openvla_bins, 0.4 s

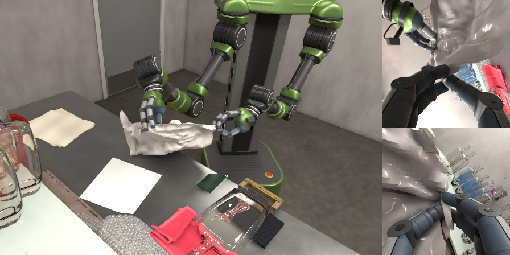R -118 -4 800, -1 65 -76, -42 -69 -59, 0, tips 0 -5 145, 12 3 146, -12 2 147. L 90 -3 934, -83 21 -52, 16 98 13, 0, tips 0 3 146, 12 -4 147, -12 -2 147. Camera 1403, 7 -83 -55

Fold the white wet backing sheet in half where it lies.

128 128 128 128 128 128 0 128 128 128 128 128 128 128 128 128 128 128 128 128 128 128 0 128 128 128 128 128 128 128 128 128
